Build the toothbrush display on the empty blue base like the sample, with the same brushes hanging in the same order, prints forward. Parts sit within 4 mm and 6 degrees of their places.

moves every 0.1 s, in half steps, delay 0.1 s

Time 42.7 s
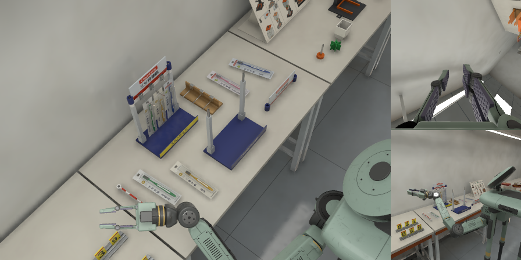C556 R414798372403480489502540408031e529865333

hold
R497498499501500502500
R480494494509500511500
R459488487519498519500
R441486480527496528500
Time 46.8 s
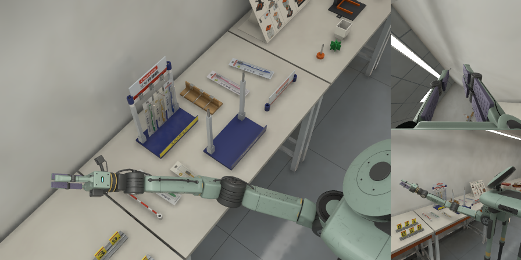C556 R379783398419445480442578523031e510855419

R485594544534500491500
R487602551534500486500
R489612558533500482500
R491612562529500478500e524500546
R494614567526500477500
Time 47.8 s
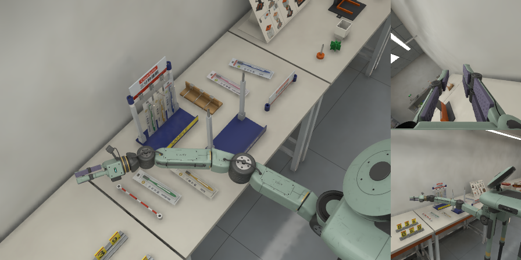C556 R376840430408491461466570563031e521856443

R510554543509502485500
R508540532507502489500
R504522518503502493500
R502512508
R501502502502500499500
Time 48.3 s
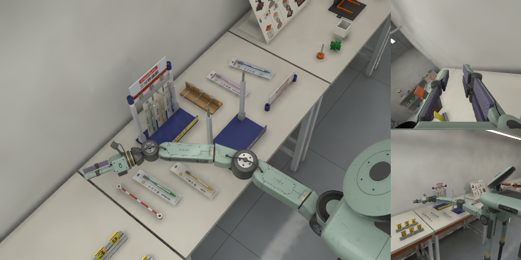C556 R378851439407502463474569568031e523856447

hold
R499498498
hold
hold
R517490508509500492500
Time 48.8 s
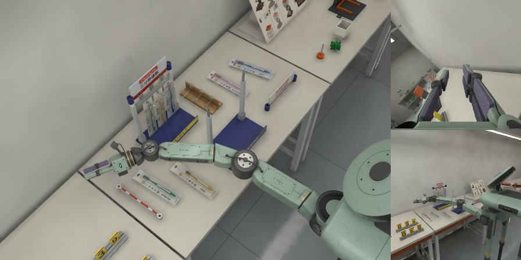C556 R378852439407503463474569568031e523856447

R537482517517500482500
R556480526524502471500
R565494526527506460500
R562516520525516454500
R554534516521524454500e536392466
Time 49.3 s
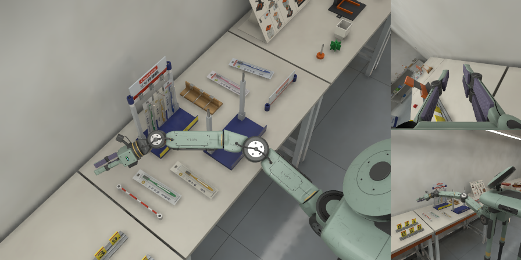C556 R390849444410531469492559580031e533837451

R538546505514526461500e518432468
R527554495511526468500e505468481
R522556486510524470500e499490491
R529556482513526471500e496496493
R536556478517528471500e494496490
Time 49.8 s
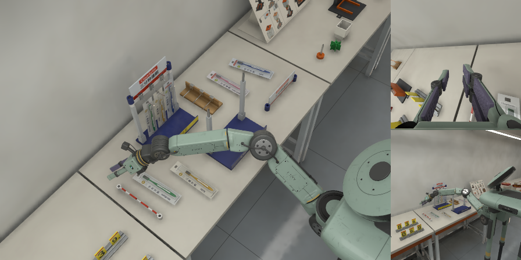C556 R399862444421561494528546584031e538821446

R543558471526528470500e491498485
R552560466532526468500e482498478
R555562464535524469500e477500470
R552560466535520473500e470506467
R536554475528514480500e471520480
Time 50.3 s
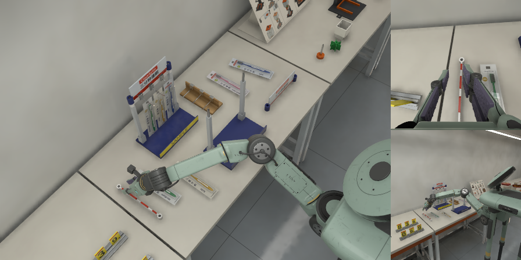C556 R412878436442576529556512582031e535820442

R513548490514506489500e476534499
R500534500e483534511
R497516502e492522510
Re497512507
hold
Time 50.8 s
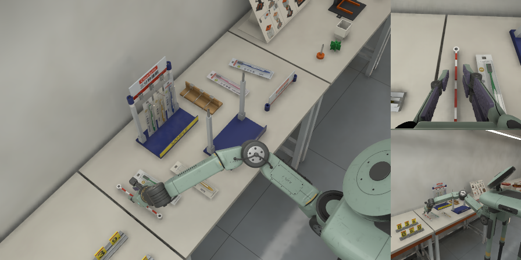C556 R415887434448576539560500580031e530826441

hold
hold
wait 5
R497514502e494518509
R493528507500502500500e488538515
R489536509e486548516
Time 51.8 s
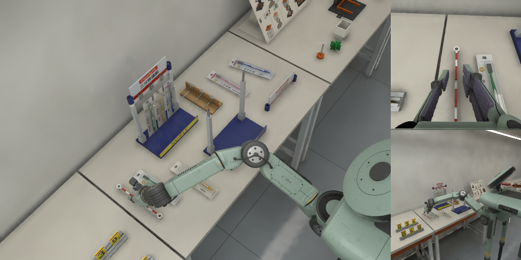C556 R415887434448577538560500580031e530828442

R489536509e488546515
R491532508e491532508
R493526507e493522504
R497514502
hold
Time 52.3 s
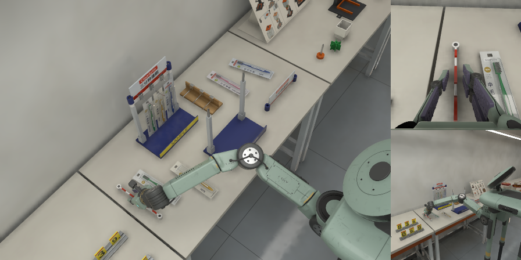C556 R412896436449577539561500579031e527838445

hold
R500500500500500500470
hold
hold
hold
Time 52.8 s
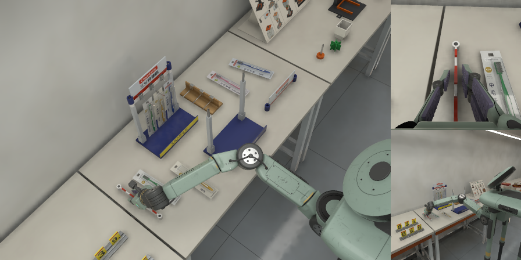C556 R412897436449577539561500579023e527838445

hold
hold
hold
hold
hold
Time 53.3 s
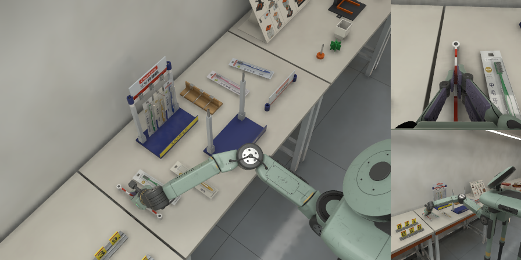C556 R412897436449577539561500579006e527838445

hold
R500476500
R503450498499498498500
R518434484493490497500e520486518
R535434469488478496500e533502543
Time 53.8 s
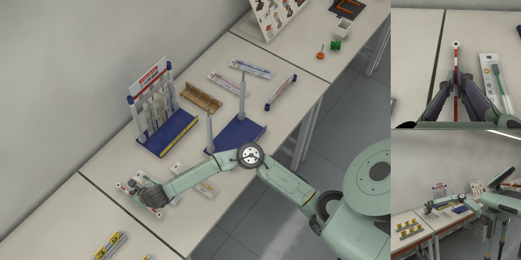C556 R412894436449577539560500580005e528836444

R555448452482466494500e547512560
R570460438480460494500e555508562
R576462432480458494500
R576460432481460493500
R573456436482462494500
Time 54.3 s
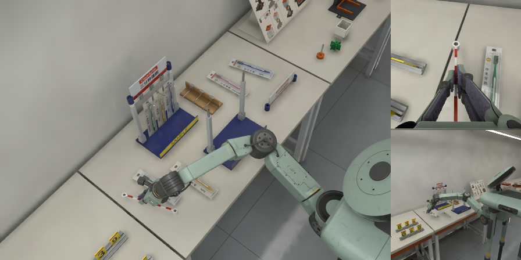C556 R427878422445583511534511593005e540836458

R573452436483464496500
R572448437486466497500
R570444438489468497500
R568442439490470499500
R568440439490472499500
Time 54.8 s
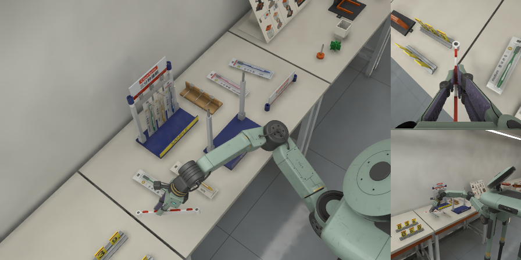C556 R446864406448584483504522597005e550836465

R569440441491472501500
R572440441492470502500
R571442444492468502500
R571442444492468502500
R574442445493468504500
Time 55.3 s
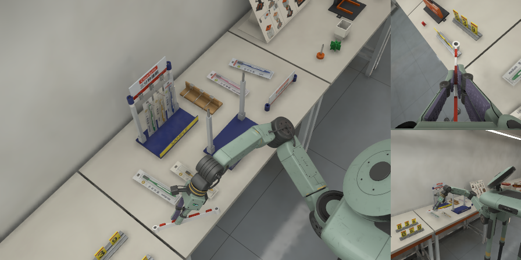C556 R463850392452581466481528594005e555835468

R574442445494468506500e496506500
R575442447494468506500
R575442447494466506500
R576442448494466506500
R573446450494468506500
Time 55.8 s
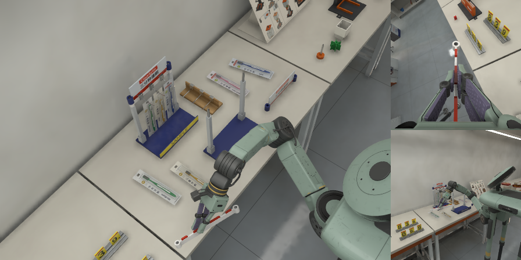C556 R484833377462576448451531582005e555835468

R557458460494476506500
R538474474496482505500
R519486486
hold
hold
